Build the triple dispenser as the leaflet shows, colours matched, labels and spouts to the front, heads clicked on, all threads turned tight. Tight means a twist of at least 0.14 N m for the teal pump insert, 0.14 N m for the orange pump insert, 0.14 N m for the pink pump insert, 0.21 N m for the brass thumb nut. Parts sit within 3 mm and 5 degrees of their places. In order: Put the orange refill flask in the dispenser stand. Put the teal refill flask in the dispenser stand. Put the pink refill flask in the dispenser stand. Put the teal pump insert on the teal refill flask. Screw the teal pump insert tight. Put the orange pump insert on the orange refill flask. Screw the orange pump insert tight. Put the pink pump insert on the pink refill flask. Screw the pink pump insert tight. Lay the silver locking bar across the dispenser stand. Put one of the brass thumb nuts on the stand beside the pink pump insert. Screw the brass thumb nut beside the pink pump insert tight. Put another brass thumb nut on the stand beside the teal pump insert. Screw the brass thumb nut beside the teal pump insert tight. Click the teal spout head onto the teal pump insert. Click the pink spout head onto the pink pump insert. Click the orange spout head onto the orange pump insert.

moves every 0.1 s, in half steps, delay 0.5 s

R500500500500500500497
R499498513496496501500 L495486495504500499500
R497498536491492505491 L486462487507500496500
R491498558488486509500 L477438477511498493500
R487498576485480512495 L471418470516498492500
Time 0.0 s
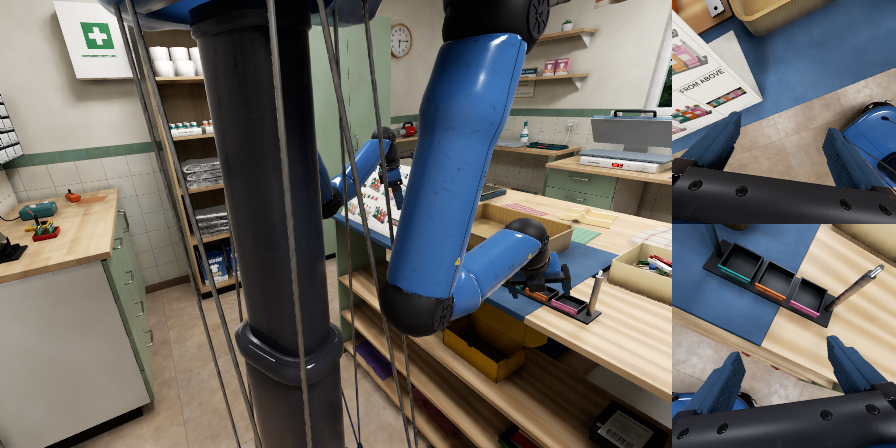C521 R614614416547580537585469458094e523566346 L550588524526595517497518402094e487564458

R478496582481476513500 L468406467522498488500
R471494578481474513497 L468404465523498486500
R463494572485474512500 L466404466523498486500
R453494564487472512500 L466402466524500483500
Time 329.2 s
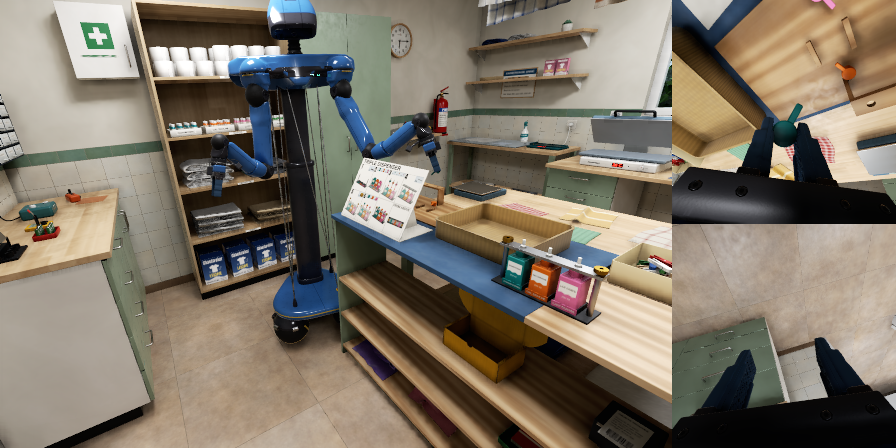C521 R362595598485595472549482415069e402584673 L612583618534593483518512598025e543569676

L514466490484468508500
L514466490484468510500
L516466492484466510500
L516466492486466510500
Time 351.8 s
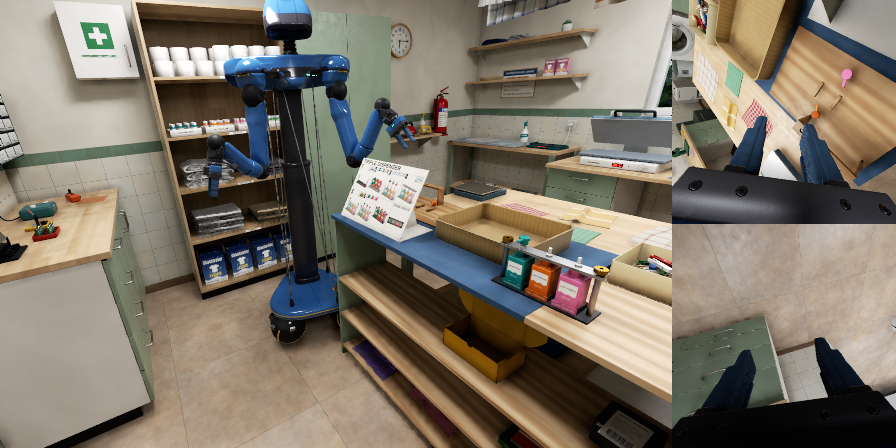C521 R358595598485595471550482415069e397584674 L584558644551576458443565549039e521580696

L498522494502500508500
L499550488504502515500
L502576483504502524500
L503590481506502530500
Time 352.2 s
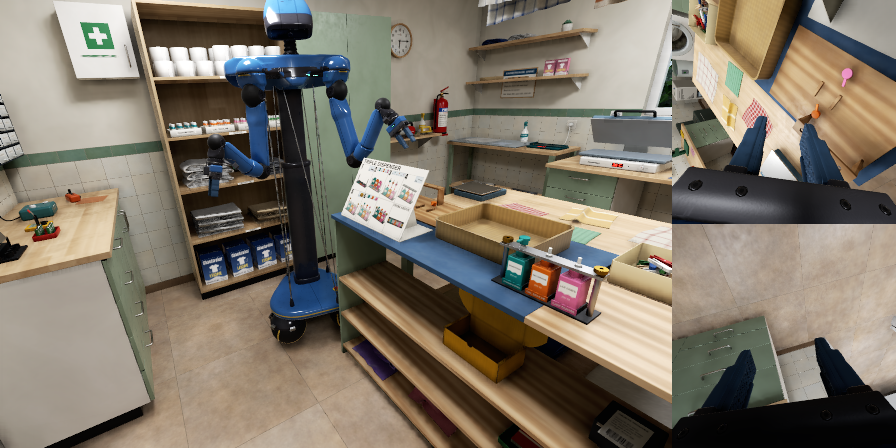C521 R358595598485595471550482415069e397584674 L585558644550576458443565549039e521580696

L503596479507504533500
L498598478507504533503
L498596478506504531500
L498594478508504531500
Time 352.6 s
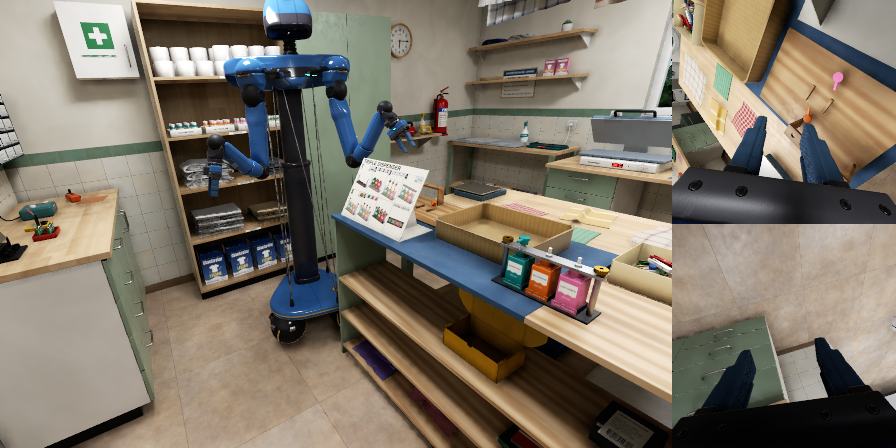C521 R358595598485595471550482415069e397584674 L584568642541582460436558551039e520581697

L500594477509502533500
L500594477507502533500
L500594477506504531500
L499590480506504530500
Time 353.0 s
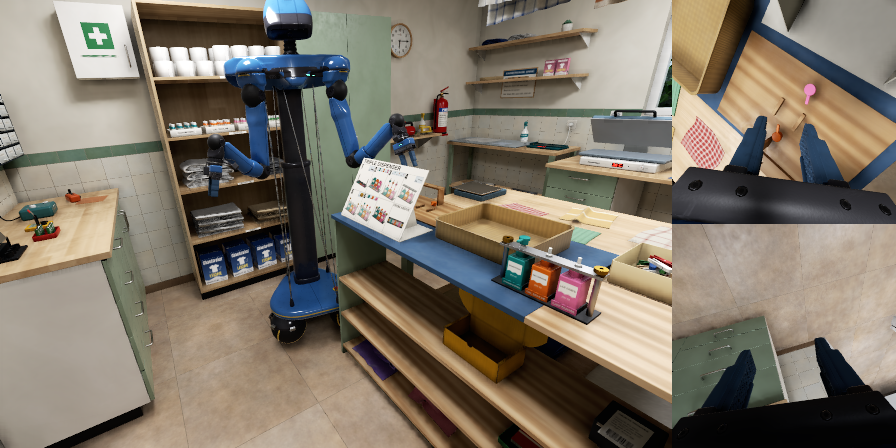C521 R358595598485595471550482415069e397584674 L585590637518591464426537556039e521581698

L498574484505502526500
L499554488505502519500
L500528494503500510500
hold
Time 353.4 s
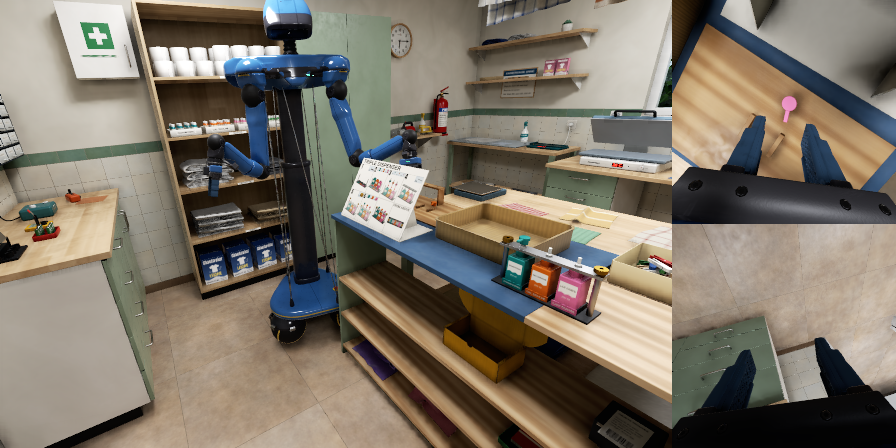C521 R358595598485595471550482415069e397584674 L584611631494595470421514559042e526579694

hold
hold
L497514497500502500500
L496530493500504500500
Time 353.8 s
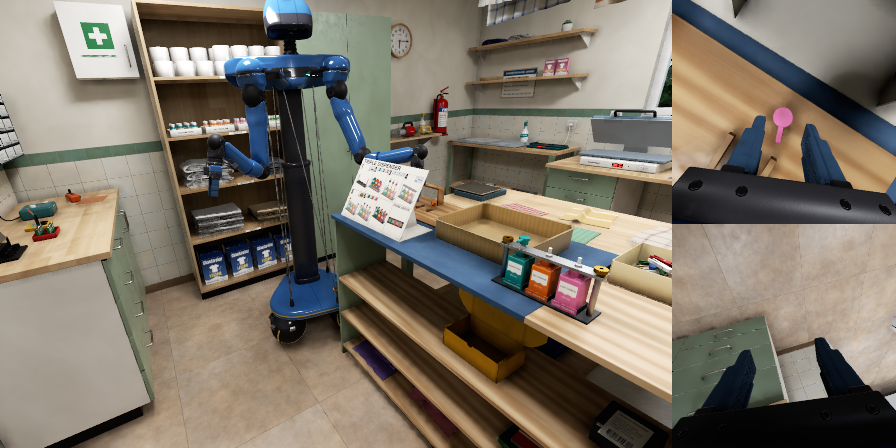C521 R358595598485595471550482415069e397584674 L584624628479594473421500561042e532576691

L493538489
L493538489
L492530492
L495520495
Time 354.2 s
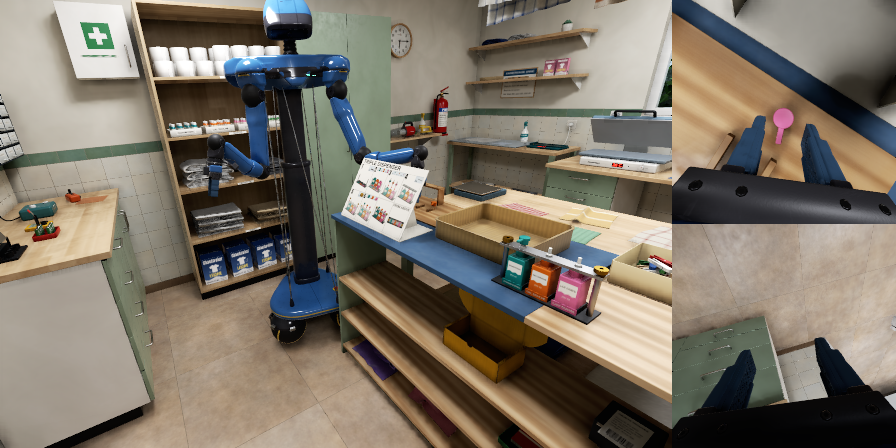C521 R358595598485595471550482415069e397584674 L584625628479594473421500561042e532576691

L498510499
hold
hold
L500500500500502500460
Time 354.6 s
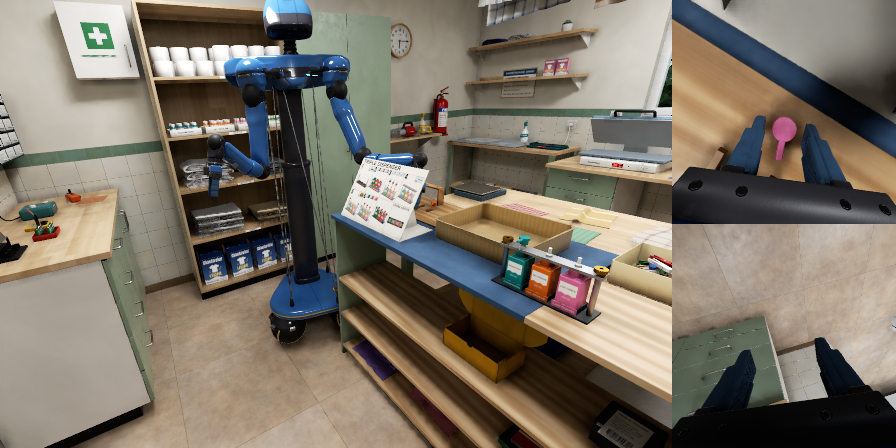C521 R358595598485595471550482415069e397584674 L583633626479594473421500562042e531576690

L500500500500502500460
L500498500500500500460
hold
L500500500500500500466
hold
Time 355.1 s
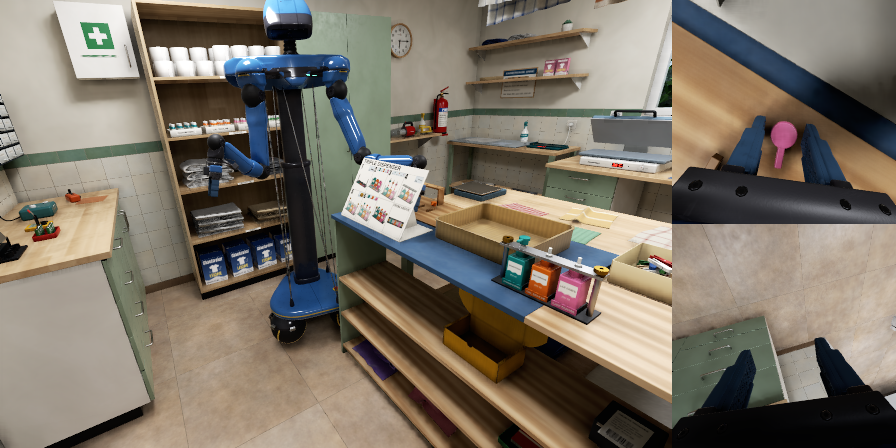C521 R358595598485595471550482415069e397584674 L582634626479594473422500562042e531576690

hold
hold
hold
hold
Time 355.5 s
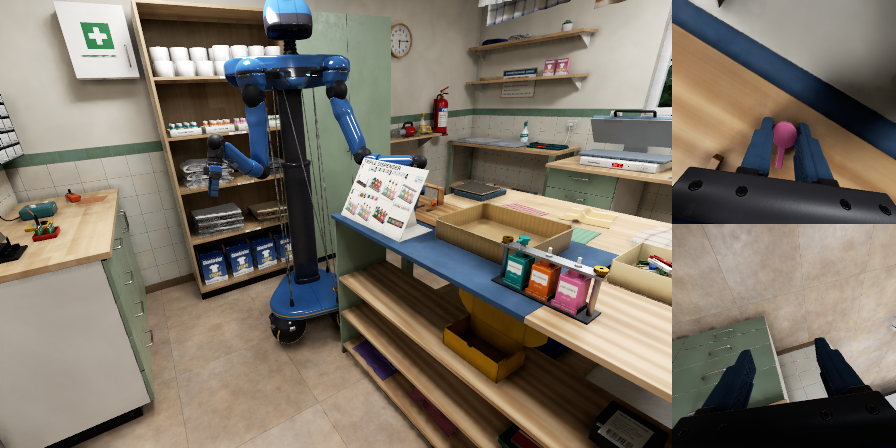C521 R358595598485595471550482415069e397584674 L582634626479594473422500562026e531576690

L500476500
L500454500498506499500
L500466500491542488500
L498488501481582476500
L500498500478598473500
L500500500478602471500
L500500500478602471500
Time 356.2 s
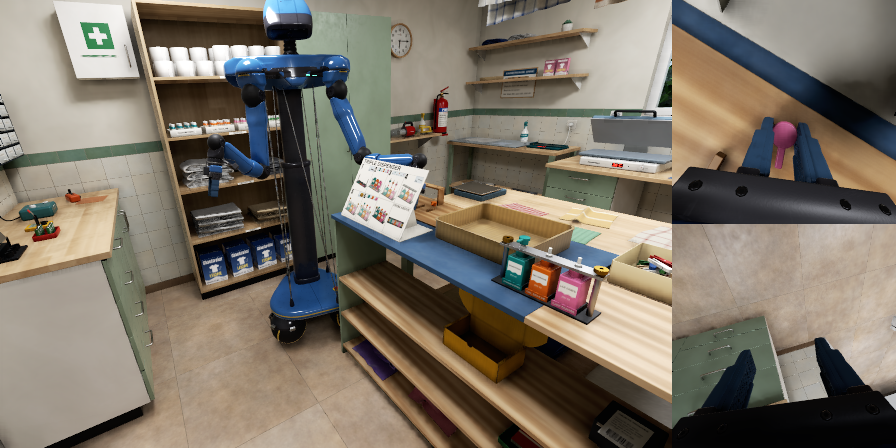C521 R358595598485595471550482415069e397584674 L582629626479594473423501564025e531576690

L500500500478600471500
L500500500478602471500
L500500500478602471500
L500498500478602471500
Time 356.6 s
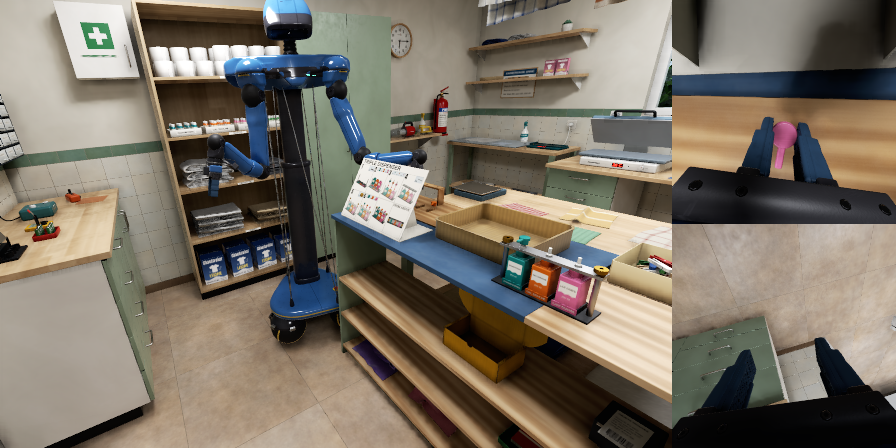C521 R358595598485595471550482415069e397584674 L582628626479594473484524596025e531576690

L502496499478596473500
L507486496486564479500
L514474492493532483500
L524460488497524480500
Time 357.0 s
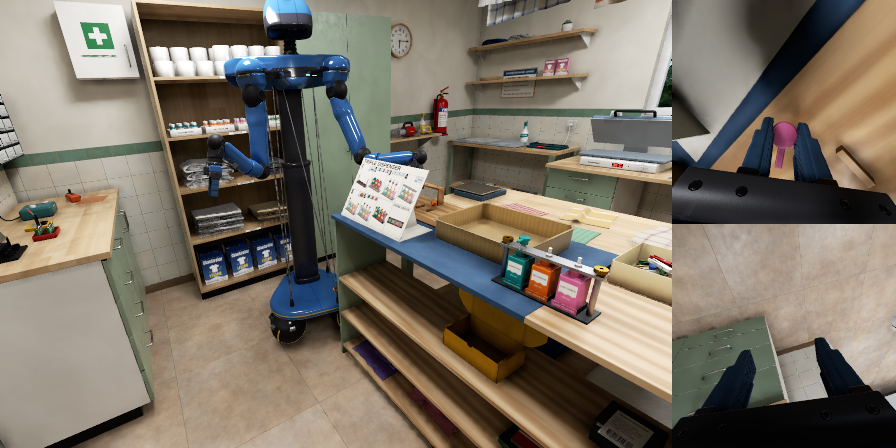C521 R358595598485595471550482415069e397584674 L582628626479594473560534573025e531576690

L529450484498526476500
L530446482498528476500
L530446482498528476500
L532444481498528476500
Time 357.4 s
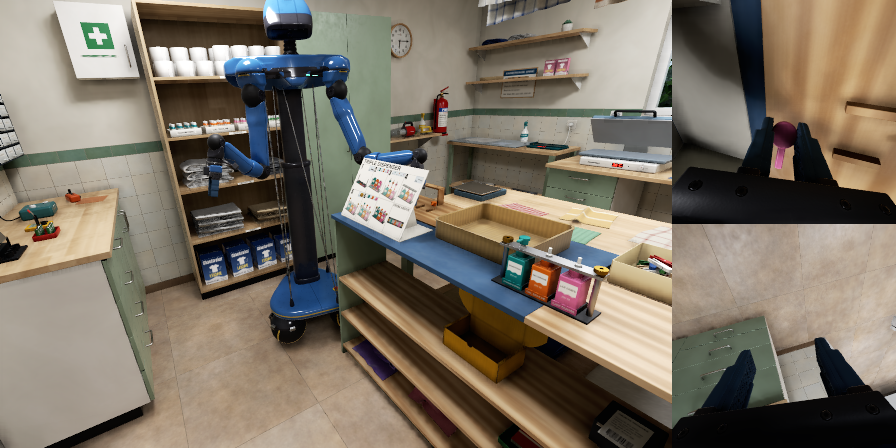C521 R358595598485595471550482415069e397584674 L584625625482595473592526530025e532576689

L531444484500528477500
L533444483500530477500
L532444481500530477500
L532442479503530479500
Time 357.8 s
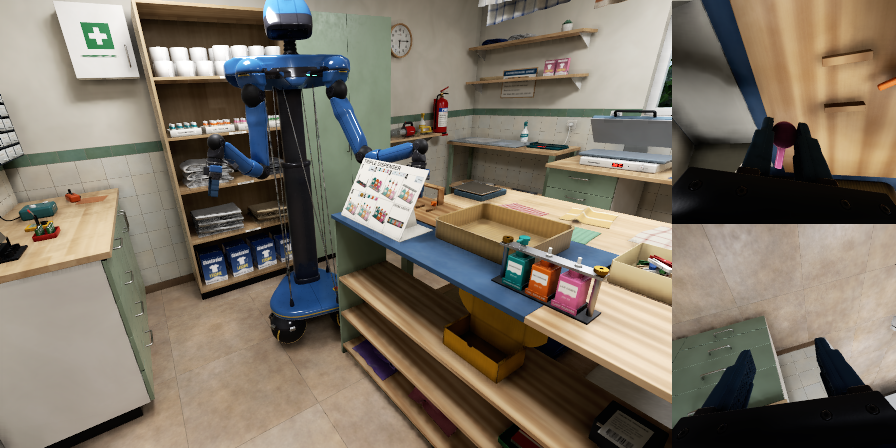C521 R358595598485595471550482415069e397584674 L591613621494596474599509509025e534574686

L532442481505530478500
L532440481505530478500
L532440481503532479500
L532440481505532480500
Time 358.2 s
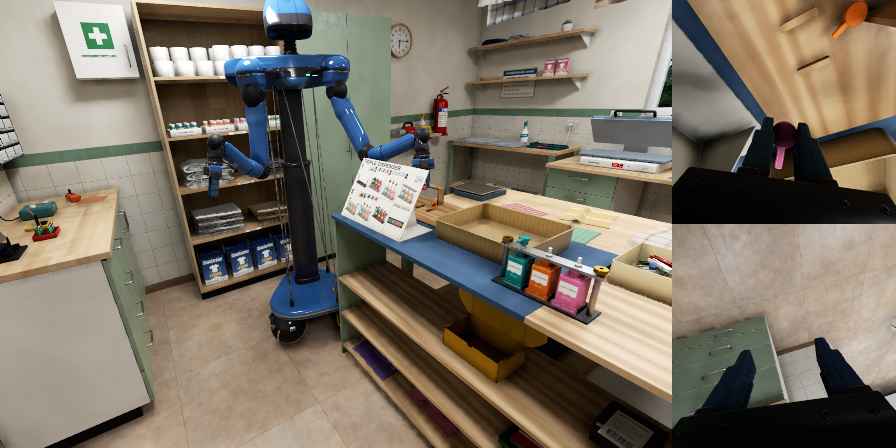C521 R358595598485595471550482415069e397584674 L598601617505596474599491486025e538570681

L532438481506532482500
L532438479506532482500
L532440479507532481500
L532438479507532481500
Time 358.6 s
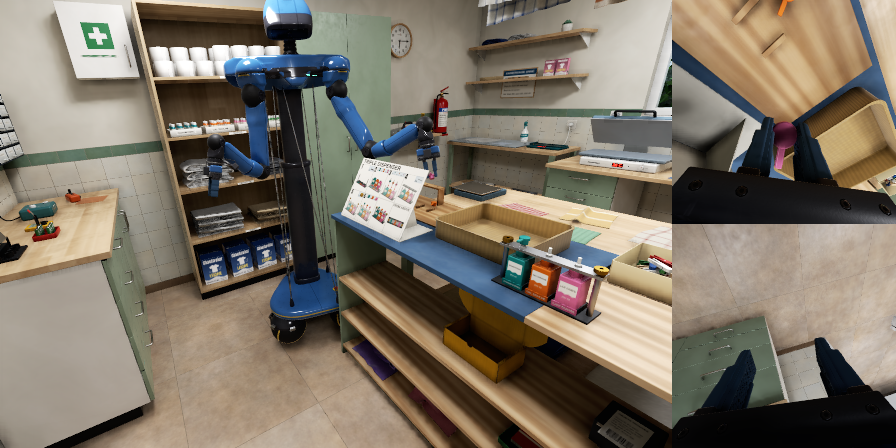C521 R358595598485595471550482415069e397584674 L605588612515595474590476463025e542565676

L532436481508532483500
L532436481508532483500
L532438481509532485500
L526448483507526488500
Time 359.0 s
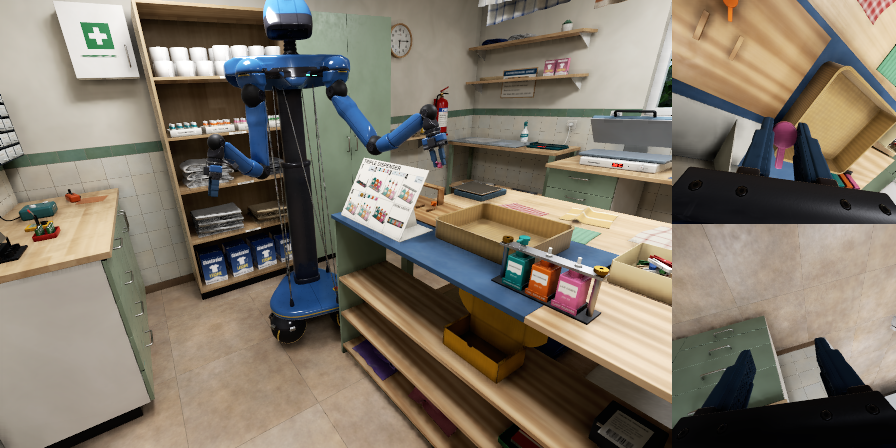C521 R358595598485595471550482415069e397584674 L612574608522594474573467441025e548558670

L520462489506518490500
L511480493503510495500
hold
hold
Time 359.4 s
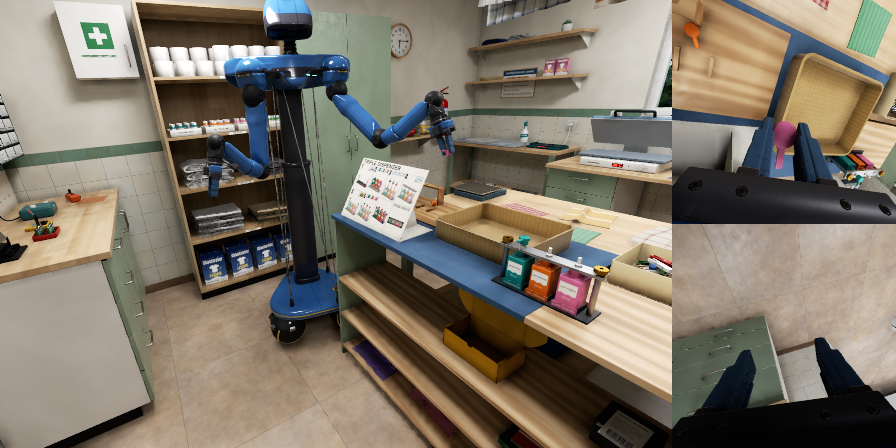C521 R358595598485595471550482415069e397584674 L619560603527593474552464423025e554549664

hold
B501498500
B504492500
B508483501
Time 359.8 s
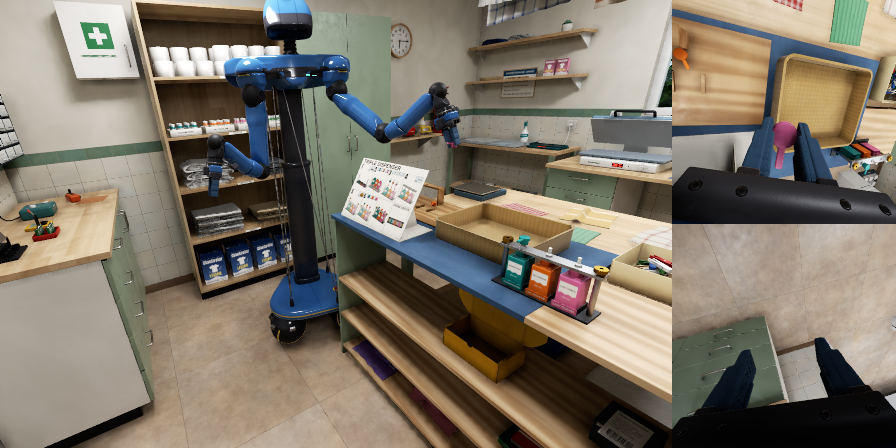C521 R358595598485595471550482415069e397584674 L622555602528592474543464417025e556545662

B512474501
B516466501
L490496492 B519458500
B522452501
B524447501
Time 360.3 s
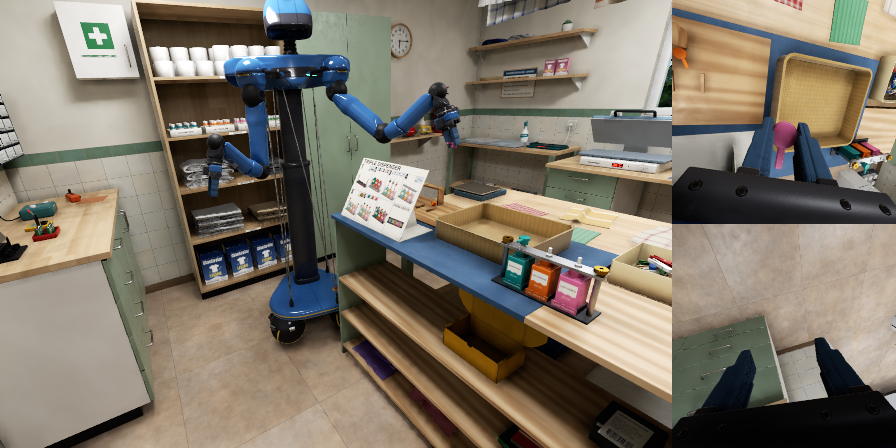C521 R357594597485595471550482415069e394584671 L621555601528592474543464418025e553545659

B526443502
B527440502
B528439501
B528439501
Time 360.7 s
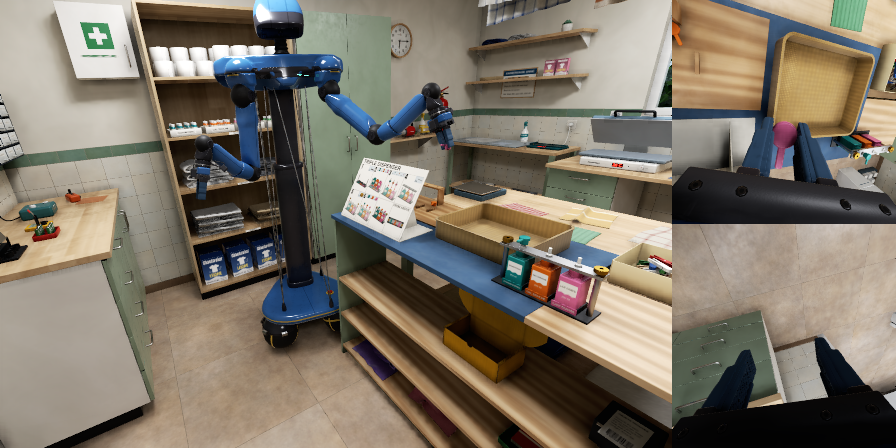C521 R344595584485595471550482415069e380584658 L608555588528592474544464418025e539545646

B527441501
B526444501
B524447501
B522453502
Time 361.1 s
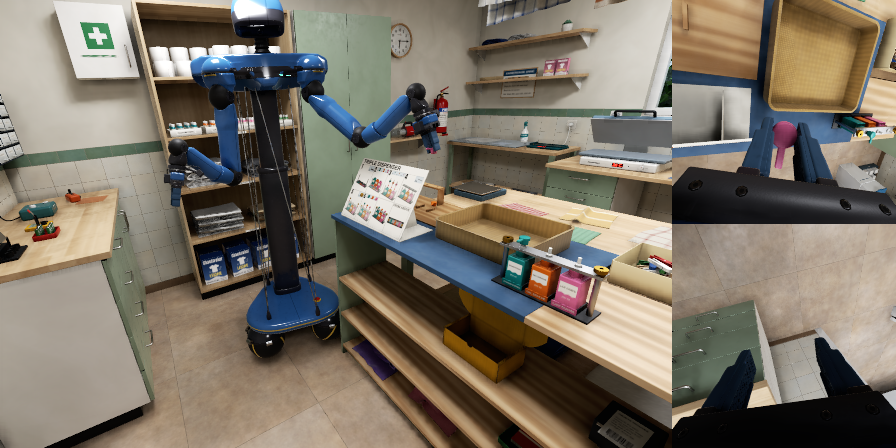C521 R324595564485595471551482416069e359584637 L588555570528592474544464418025e519545627

B519459501
B515466501
B511474501
B508483500
